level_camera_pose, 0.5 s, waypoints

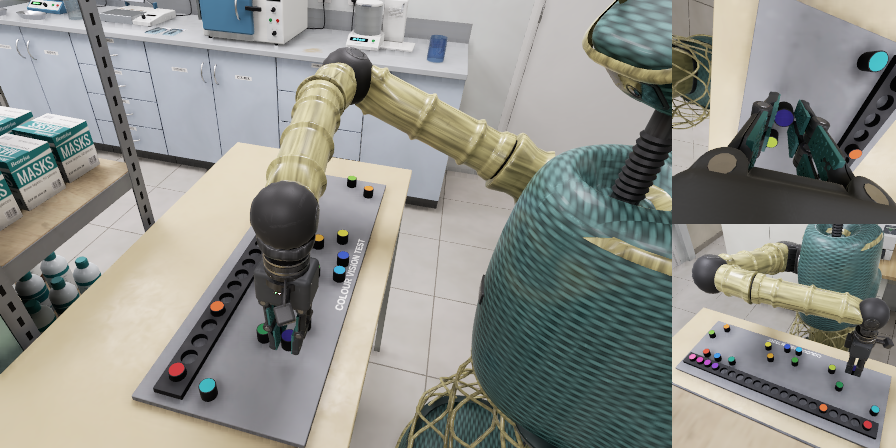R -52 544 433, -1 100 1, -97 -1 24, 22. Camera 1486, 3 60 80, 100 -4 0
R487636358499600501403499524022

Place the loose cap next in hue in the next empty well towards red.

R482636407500600501403499524000
